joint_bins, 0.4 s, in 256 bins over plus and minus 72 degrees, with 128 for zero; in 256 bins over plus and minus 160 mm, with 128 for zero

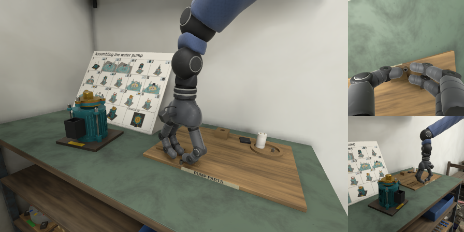R joints 77 62 -112 109 -60 -17 79, 585 -430 33, 0 0 -100, 57 82 0, 14, tips 0 -19 159, 15 17 160, -15 17 160. Torso joints 901. Base. Camera 142 -498 303, 93 20 -30, 22 -97 4

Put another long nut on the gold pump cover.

125 127 128 127 130 127 127 23 128 128 128 128 128 128 128 128 128 128 128 128 128
